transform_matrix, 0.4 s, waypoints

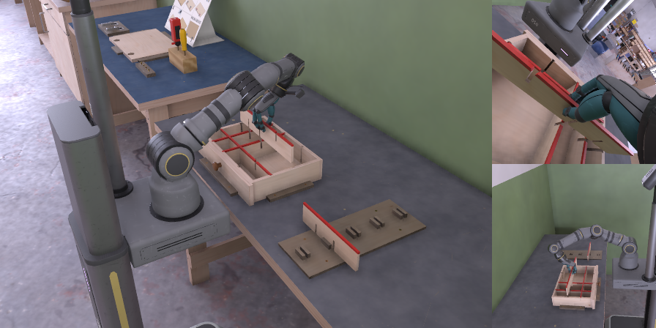R 447 188 985, 0 -2 -100, -99 10 0, 1, tips 14 32 105, 21 45 106, 6 46 105. Base. Camera -289 -1119 1778, 38 76 -53, 88 -47 -4
matrix: -0.102 -0.995 -0.003 0.447 -0.995 0.102 -0.016 0.188 0.016 0.002 -1.000 0.985; gripper: 0.001; thumb: 0.014 0.032 0.105; index: 0.021 0.045 0.106; middle: 0.006 0.046 0.105
base: 0.000 0.000 0.000

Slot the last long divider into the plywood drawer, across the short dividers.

matrix: -0.080 -0.997 0.020 0.448 -0.997 0.081 0.003 0.187 -0.005 -0.020 -1.000 0.970; gripper: 0.000; thumb: 0.017 0.044 0.101; index: 0.018 0.036 0.102; middle: 0.005 0.042 0.103
